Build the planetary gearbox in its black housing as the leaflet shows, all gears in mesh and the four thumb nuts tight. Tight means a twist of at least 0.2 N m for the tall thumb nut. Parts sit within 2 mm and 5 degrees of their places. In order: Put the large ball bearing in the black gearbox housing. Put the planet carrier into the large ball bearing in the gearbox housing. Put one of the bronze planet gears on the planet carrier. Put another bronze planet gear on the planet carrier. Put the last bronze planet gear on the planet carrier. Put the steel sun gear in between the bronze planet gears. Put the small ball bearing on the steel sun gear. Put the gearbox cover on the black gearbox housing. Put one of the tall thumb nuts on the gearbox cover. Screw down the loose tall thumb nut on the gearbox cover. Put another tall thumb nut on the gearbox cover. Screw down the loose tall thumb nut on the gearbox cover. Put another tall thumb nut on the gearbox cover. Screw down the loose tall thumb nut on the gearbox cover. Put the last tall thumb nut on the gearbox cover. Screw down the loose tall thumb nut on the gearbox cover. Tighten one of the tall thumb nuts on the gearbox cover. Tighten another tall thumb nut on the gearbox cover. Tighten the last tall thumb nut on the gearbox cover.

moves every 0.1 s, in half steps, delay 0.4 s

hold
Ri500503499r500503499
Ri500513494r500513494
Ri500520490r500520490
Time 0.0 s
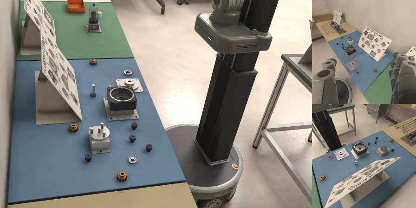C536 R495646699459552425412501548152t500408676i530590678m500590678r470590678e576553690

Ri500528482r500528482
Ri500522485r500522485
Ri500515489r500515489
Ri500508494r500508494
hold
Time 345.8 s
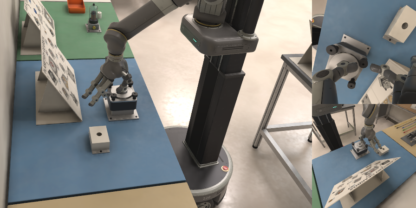C536 R478729571500600501420500440030t500472658i530624657m500526661r470622660e552594570

hold
hold
R498500500498502500500t500505500m500494500r500503497
R498500498498506500500
R498498500500508500500
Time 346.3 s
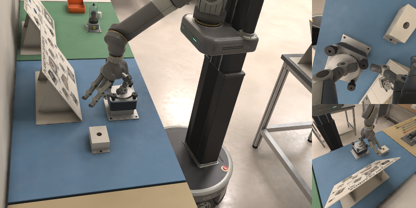C536 R479729571500600500420500440030t500472658i530624657m500526661r470622660e552594570

R500498500500506500500t500503500m500494500
R500500500500508500500t500498499m500494499
R500500500500512500500t500498499m500494499
R500500500500524500500t500502498m500495497r500503497
R502500502500538498500i500497503m500495497r500502498e513518486
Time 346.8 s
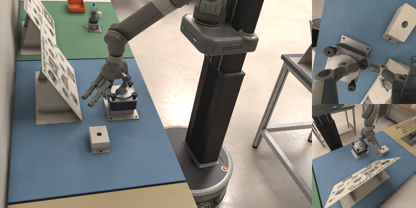C536 R478729571500600500418500443021t500476658i530624657m500521661r470621660e552594570

R502500502500546498500t500505499i500495505m500494497r500501499
R500500502500546500500i500493506m500493496r500500499
R500500502500546500500t500505498i500495504m500492496r500500499
R500500502500546500500t500506498i500498502m500491496r500500499
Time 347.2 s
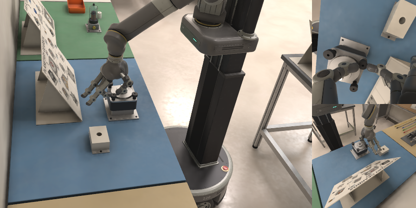C536 R478729571500600500410500456019t500475658i530624657m500517661r470620661e554596568

R500500500500546500500i500497502m500490495r500502498e517522485
R500500500500546500500t500507497m500489494r500503498
R502502500500546500500
R500502500500544500500t500507496i500496503m500487493r500503497
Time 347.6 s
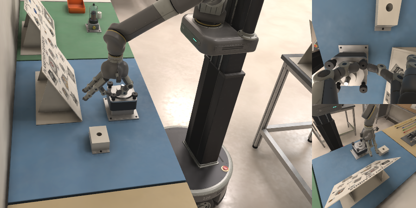C536 R478729571501600500401500486018t500476658i530618663m500518661r470616664e556599566

R500502500500530500500t500508496i500495503
R500500500500514500500i500495503m500486493r500500499
Rt500509496i500496502m500485492r500502498
hold
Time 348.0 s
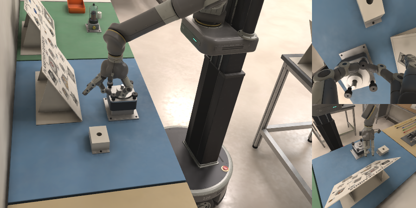C536 R478729572501600499403501526018t500476658i530615665m500518661r470616665e559604562

Rt500510495i500498502m500484491r500504497
hold
R500502500500502500500t500511494i500497502m500482490r500504497
R500502500500512500500
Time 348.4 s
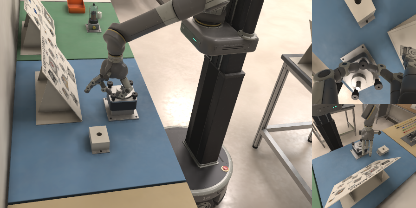C536 R478729572501600499407501536018t500476658i530609668m500518661r470610669e560605562

R500500500500522500500t500512494m500481489r500502498
R500500500502520500500i500497501m500480489
R500502500502512500500
Rt500513493i500497502m500479487r500503498
hold
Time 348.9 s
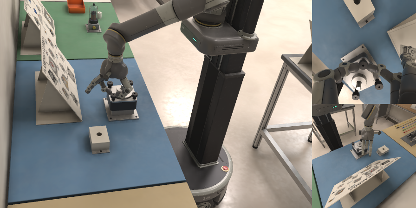C536 R478729572501600499408501539018t500476658i530606671m500518661r470611668e560605562

Rt500514492i500497502m500477486
hold
Rt500511494m500482490r500501499
R500500500500502502500t500504498i500501500m500493497r500500501
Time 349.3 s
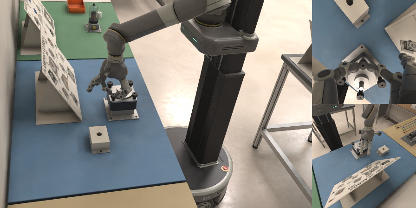C536 R478729572501600500413501548018t500477658i530603672m500518661r470607671e561607561

R500500500500506502500t500499500i500502499m500501500e509508495
R500502500500508500500t500498500m500502500
R500502500500500500500t500496500m500504500
R500500500500466500500t500495500m500505500
R500500500500430500500i500511493m500507500r500508494
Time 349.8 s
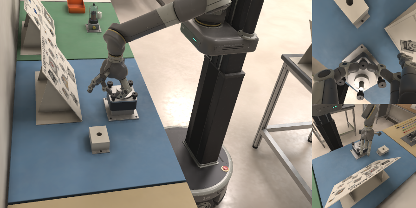C536 R478729572500600500413500549018t500476658i530601673m500518661r470608671e561607561

R500498500500420500500t500498500i500516489e478468519
R500498500500422500500i500516489
R500500498500426500500i500512491m500501499r500509493
R500500500500426500500i500508494r500509493e480474519
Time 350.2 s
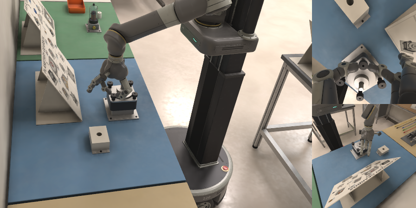C536 R478729572500600500409500542024t500474658i530603673m500521661r470609670e561606561

R500500500500426500500t500501500i500505496
R500500500500432500500
R500498500500458500500i500501499r500502498
hold
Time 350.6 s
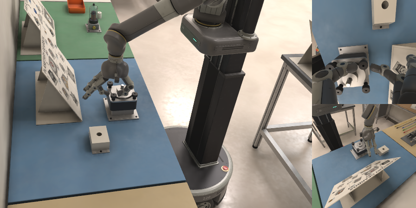C536 R478729571500600500401500483031t500472658i530619661m500526661r470617664e556599566

hold
Rr500503497
Rt500504500m500496500r500502498
R500500500500504500500t500505500m500495500
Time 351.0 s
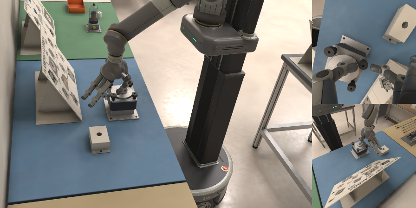C536 R478729571500600499421500439030t500472658i530624657m500526660r470623659e552594570

R500500500500506500500
R500500500500506500500t500504500m500495500
R500500502500506500500t500498500m500495500r500503497
R500500500500508500500m500495500
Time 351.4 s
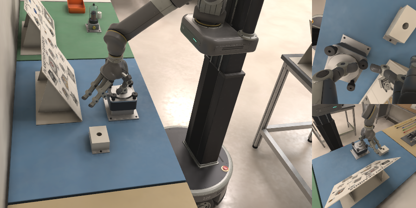C536 R478729571500600500420500440029t500473658i530625657m500525660r470622659e552594570

R498500500500512500500m500495500
R500500500500526500500t500502499i500499500m500498499r500503497
R502500502500538500500t500508497i500496504m500491495r500501499e515518484
R502500502500544500500t500513494i500493506m500483489r500498502
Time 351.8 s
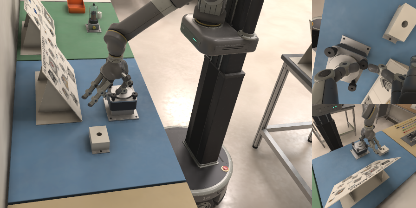C536 R478729571500600500417500444019t500476658i530625657m500519660r470621660e552594569

R500500502500546500500t500516491i500492506m500476484r500494504
R500500502500546500500i500491508r500493506
R500500502500546500500t500517491i500493505m500474484r500493505
R500500502500546500500i500496503r500492505e515522486
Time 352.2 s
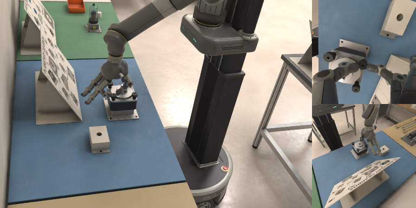C536 R478729571500600500408500460019t500476658i530623658m500518660r470620661e554596568

R500500502500546500500i500495503r500492505
R500500500500546500500i500495503r500492505
R500502500500544500500i500497502m500474483r500492505
R500502500500530500500i500496502r500493504
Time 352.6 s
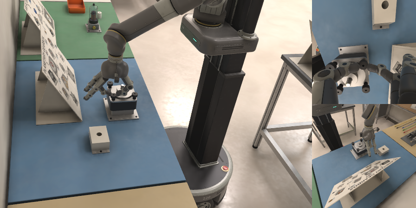C536 R478729571500600500400500494018t500476658i530612667m500518660r470613666e557600565

R500502500500516500500
hold
Ri500496502r500498501
hold
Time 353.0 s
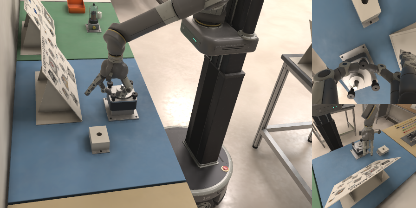C536 R478729571500600499405501531018t500477658i530607671m500518661r470602673e560605562

Ri500496502
R500502500500502500500
R500502500500514500500i500497501r500499500
R500502500502524500500e512518490
R500502500502520500500i500497501r500499500
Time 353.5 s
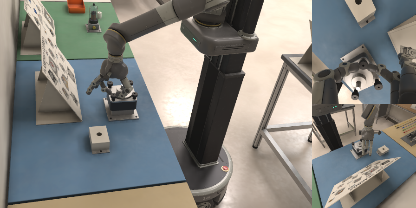C536 R478729571500600499406501535018t500477658i530601674m500518661r470598675e560605562

R500502500500512500500i500497501r500498501
hold
hold
R500502500500504500500t500513493m500480488
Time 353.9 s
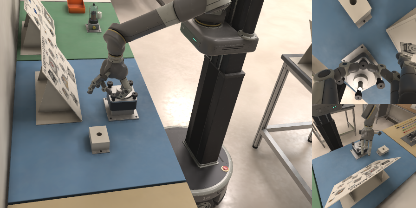C536 R478729572500600500411500545018t500477658i530597675m500518661r470597675e561606561

R500502500500508500500t500504498m500492497
R500502500500508500500t500499500i500501500m500501500r500501499
R500502500500502500500t500498500m500502500
R500502500500468500500t500496500m500504500
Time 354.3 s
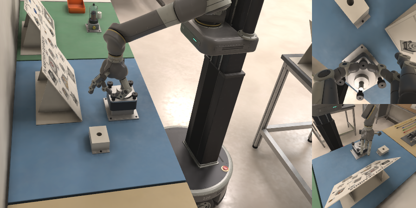C536 R478729572500600500412501548018t500477658i530595676m500518661r470595676e561607561

R500500498500432502500t500495500m500505500e487474514
R500498500500420502500i500514492m500507500r500513493
R502498500500422500500t500498500i500517490r500517490
R500498500500424500500i500519489m500503500r500516490e478472519
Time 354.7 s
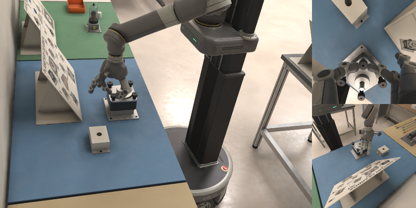C536 R478729572500600500412501548020t500476658i530596676m500519661r470596676e561607561

R498500500500424500500i500517488r500515490
R500500498500426500500t500501500i500512491m500500499r500511492
R500500500500432500500r500509493
R500500502500458500500i500505496r500506495
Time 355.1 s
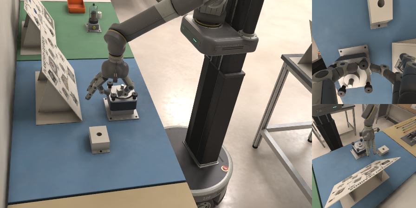C536 R478729571500600499400500490031t500472658i530609669m500526661r470608669e557600565

R500498500
Ri500502498
Ri500502498
Rt500504500m500496500
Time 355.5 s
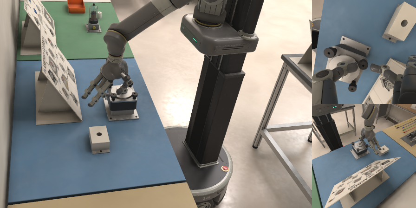C536 R478729571500600499419500441030t500472658i530622659m500526660r470621660e552594569

R500500500500504500500t500505500m500495500
R500500500500506500500
R500500500500506500500t500504500m500495500
R500500500500506500500t500498500m500495500
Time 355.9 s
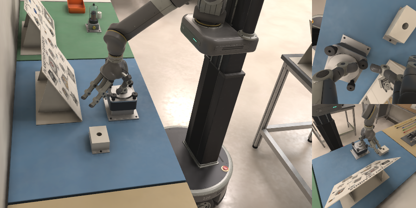C536 R478729571500600499420500440030t500472658i530622659m500526660r470625657e552594570

R500502500500508500500m500495500
R500502500500512500500m500495500e510510492
R500500502500526500500t500502499i500502498m500498499
R500500502500538500500t500507497i500499500m500491495r500496504
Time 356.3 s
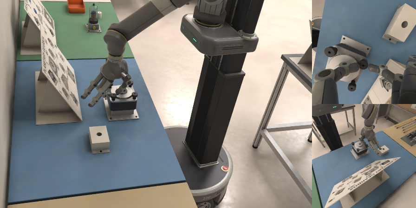C536 R478729571500600499418500443020t500476658i530622659m500519660r470625657e552594570

R500500502500544500500t500513494i500497503m500483489r500493506
R500500502500546500500t500516491i500494505m500476484r500493506
R502500500500548500500i500493505r500492506
R502500500500548500500t500517491i500492506m500475485r500492506e517524483
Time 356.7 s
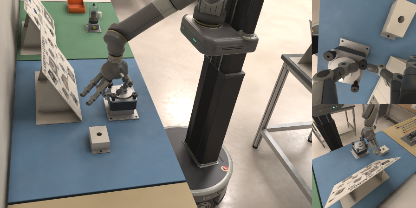C536 R478729571500600499410500456019t500475658i530622660m500518660r470625657e553596568

R500500502500546500500r500492506
R502500502500546500500i500493505r500492505
R502500502500548500500i500496503m500474484r500492505
R500500500500546500500i500498501r500493505
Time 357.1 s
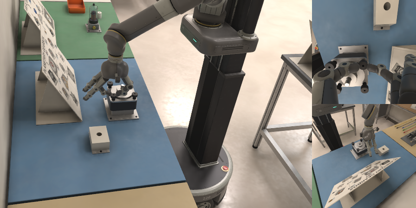C536 R478729571500600499400500490018t500476658i530614666m500518660r470616664e556599566

R500500500500530500500r500492504
R502500502500512500500r500495503
R502500502500504500500r500500499
R502500502500504500500r500498501
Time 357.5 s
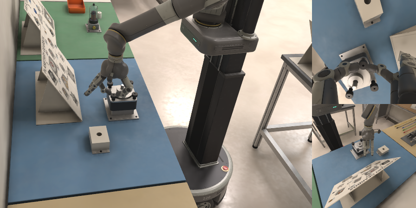C536 R478729571500600499403500525018t500476659i530608670m500518661r470606671e559603563

R502500502500504500500
Rr500495502
R502500500500502500500
hold
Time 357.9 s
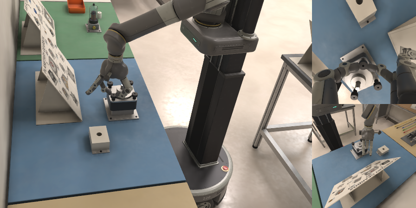C536 R478729571500600499406500534018t500477659i530603673m500518661r470602673e560605562

Ri500505497r500497501
hold
R500500500500502500500
R500500500500512500500e505512495
